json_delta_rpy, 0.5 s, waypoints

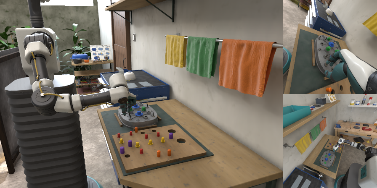R 406 -302 109, 4 7 -100, 51 86 8, 22, tips 15 29 124, 24 65 126, 6 65 125, -10 41 66, -21 40 58. Base. Camera 234 -1315 535, 24 92 -31, 97 -25 -2

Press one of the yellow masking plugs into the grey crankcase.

{"arm": {"position": {"x": -53.8, "y": -154.4, "z": -37.1}, "rotation": {"roll": -0.1, "pitch": 0.0, "yaw": 5.0}, "thumb": {"thumb_x": -0.1, "thumb_y": 0.0, "thumb_z": 0.0}, "index": {"index_x": 0.0, "index_y": 0.1, "index_z": 0.0}, "middle": {"middle_x": 0.0, "middle_y": -0.4, "middle_z": 0.0}, "ring": {"ring_x": 0.0, "ring_y": 0.2, "ring_z": -0.5}, "little": {"little_x": -0.1, "little_y": -0.9, "little_z": 0.9}}}
